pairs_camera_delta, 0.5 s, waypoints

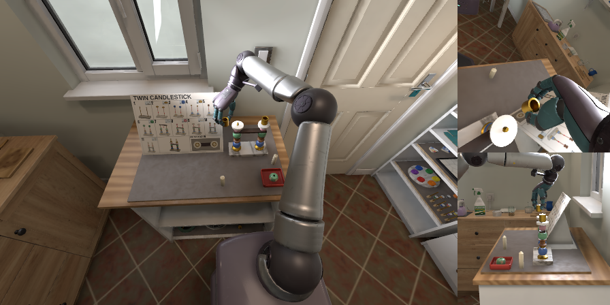R -15 -137 760, -1 62 79, -79 48 -39, 22, tips 14 29 124, 24 66 125, 7 66 125, -10 42 56, -22 42 51. Base. Head -4 52. Camera 753, 0 -62 -78

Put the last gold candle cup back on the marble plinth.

position x=+57 y=-20 z=+5 rotation rx=-0.5 ry=-2.3 rz=-3.8 grip=-15 thumb thumb_x=+3 thumb_y=+21 thumb_z=-7 index index_x=-1 index_y=-11 index_z=-3 middle middle_x=+0 middle_y=-9 middle_z=-3 ring ring_x=-1 ring_y=+1 ring_z=+0 little little_x=+0 little_y=+0 little_z=+0 | base forward=+0 left=+0 turn_left=+0.0
